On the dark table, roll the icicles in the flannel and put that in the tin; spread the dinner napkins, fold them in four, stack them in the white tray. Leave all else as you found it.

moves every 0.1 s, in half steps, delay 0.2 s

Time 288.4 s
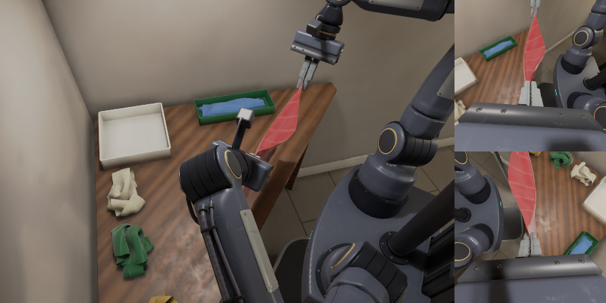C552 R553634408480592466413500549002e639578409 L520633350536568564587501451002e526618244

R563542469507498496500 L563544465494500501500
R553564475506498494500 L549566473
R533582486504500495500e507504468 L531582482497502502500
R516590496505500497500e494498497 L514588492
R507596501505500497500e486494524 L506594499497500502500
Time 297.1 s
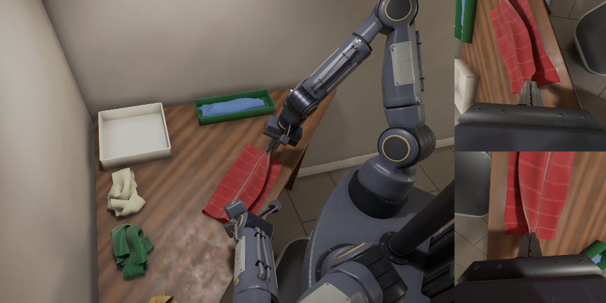C552 R543709417474597501406474522002e608600446 L514708355488582556547555430002e515617257

R518520492503492501500 L518520492495512512500
R518522492504492500500 L520522491496514514500
R516520491504490500500 L519522489497514511500
R516516491502490499500 L516520491498512508500
R512514493500494500500 L514516492498510508500
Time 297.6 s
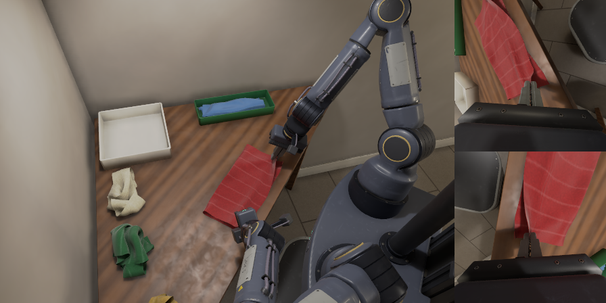C552 R548716414474596502404474512002e604602447 L519715352485582555529557423002e511628254

R507508496 L509510495
R504502500502498499500
hold
R502500499500500500500
L502498499501500502500
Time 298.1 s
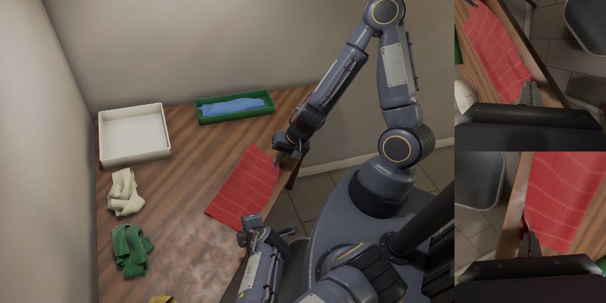C552 R549718413474597502404474507002e603603447 L521718351485582555522557421002e509632254

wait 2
R503500501
hold
R503500501 L501498502
R503502501 L499498503
hold
